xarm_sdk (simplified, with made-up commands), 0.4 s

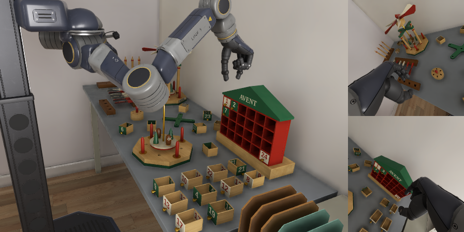R 483 -450 372, 0 0 -100, 100 0 0, 22, tips 15 21 124, 15 73 126, 7 43 74, -10 40 66, -21 39 59. L 332 230 281, 0 0 -100, -79 -61 0, 33, tips 15 -23 124, 24 -71 126, 6 -71 125, -10 -40 66, -21 -39 60. Base. Camera -161 -1066 568, 52 77 -37, 83 -55 4
right.set_servo_cartesian([482.7, -450.2, 372.5, 179.9, 0.0, 90.1])
right.set_gripper_position(197)
right.move_thumb(14.8, 20.8, 124.2)
right.move_index(15.0, 73.0, 125.6)
right.move_middle(6.5, 43.2, 73.8)
right.move_ring(-9.7, 40.2, 65.7)
right.move_little(-21.4, 38.8, 59.2)
left.set_servo_cartesian([332.4, 229.7, 280.8, 179.8, 0.0, -52.5])
left.set_gripper_position(290)
left.move_thumb(14.9, -23.1, 124.1)
left.move_index(23.7, -70.9, 125.9)
left.move_middle(6.2, -71.0, 125.1)
left.move_ring(-9.5, -40.3, 66.1)
left.move_little(-21.3, -39.2, 59.7)
base.move(0.0, 0.0, 0.0)

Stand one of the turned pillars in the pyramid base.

right.set_servo_cartesian([483.4, -449.5, 372.4, 179.9, 0.0, 90.1])
right.set_gripper_position(199)
right.move_thumb(14.9, 20.9, 124.2)
right.move_index(15.5, 72.9, 124.8)
right.move_middle(6.5, 43.3, 74.0)
right.move_ring(-9.8, 40.2, 65.4)
right.move_little(-21.2, 38.8, 59.3)
left.set_servo_cartesian([333.0, 230.4, 280.5, 179.8, 0.0, -52.5])
left.set_gripper_position(288)
left.move_thumb(14.9, -23.0, 124.2)
left.move_index(23.7, -70.8, 125.9)
left.move_middle(6.2, -70.9, 125.5)
left.move_ring(-9.5, -40.2, 66.1)
left.move_little(-21.0, -38.4, 59.3)
base.move(29.9, 112.7, -12.4)
